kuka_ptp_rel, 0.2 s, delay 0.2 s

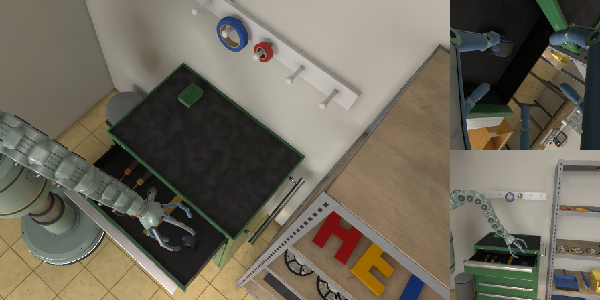R joints 11 21 13 23 1 -6 18, 655 -260 995, 61 -25 -76, 34 -78 53, 116, tips 0 -65 192, 60 -20 192, 37 51 192, -38 52 192, -61 -20 192. Torso joints 337. Camera 697 -580 2495, 9 39 -92, 99 -8 7

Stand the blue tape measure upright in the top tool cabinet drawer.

PTP_REL {A1 1.39, A2 -1.31, A3 -1.05, A4 1.19, A5 1.62, A6 -0.27, A7 -0.56}
GRIP(149.9)
SET_thumb({thumb_x 0.0, thumb_y -1.7, thumb_z 0.0})
SET_index({index_x 1.5, index_y -0.8, index_z 0.0})
SET_middle({middle_x 1.1, middle_y 1.3, middle_z 0.0})
SET_ring({ring_x -1.1, ring_y 1.7, ring_z 0.0})
SET_little({little_x -1.6, little_y -0.9, little_z 0.0})
